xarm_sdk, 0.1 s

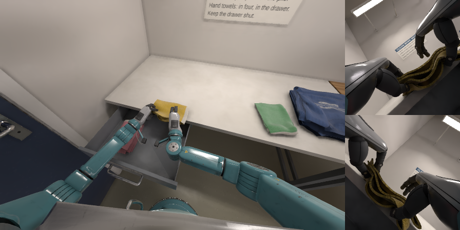R 561 36 852, 79 2 -61, 61 1 79, 57, tips 15 9 125, 21 87 126, 4 75 125. L 587 146 850, 74 -37 -57, -50 26 -82, 5, tips 14 -35 124, 22 -54 127, 2 -55 127. Base. Head 5 50. Camera 148 7 1350, 64 6 -77, 9 -100 0
right.set_servo_cartesian([560.7, 35.6, 851.7, 127.7, -0.1, 91.3])
right.set_gripper_position(503)
right.move_thumb(15.2, 9.2, 124.7)
right.move_index(20.9, 87.4, 125.8)
right.move_middle(4.1, 74.8, 125.3)
left.set_servo_cartesian([587.1, 146.4, 850.5, -124.4, 0.1, -116.8])
left.set_gripper_position(41)
left.move_thumb(14.4, -34.8, 124.2)
left.move_index(21.5, -54.0, 126.7)
left.move_middle(1.7, -55.0, 126.7)
base.move(0.0, 0.0, 0.0)
head.move(5.0, 49.9)

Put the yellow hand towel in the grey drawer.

right.set_servo_cartesian([557.7, 35.3, 849.1, 127.7, -0.1, 91.4])
right.set_gripper_position(444)
right.move_thumb(15.2, 13.2, 124.7)
right.move_index(21.0, 84.4, 125.8)
right.move_middle(4.1, 69.8, 125.3)
left.set_servo_cartesian([587.4, 146.5, 850.4, -124.4, 0.1, -116.7])
left.set_gripper_position(2)
left.move_thumb(20.1, -72.6, 105.1)
left.move_index(18.3, -25.0, 111.6)
left.move_middle(5.1, -38.9, 117.7)
base.move(0.0, -0.1, 0.0)
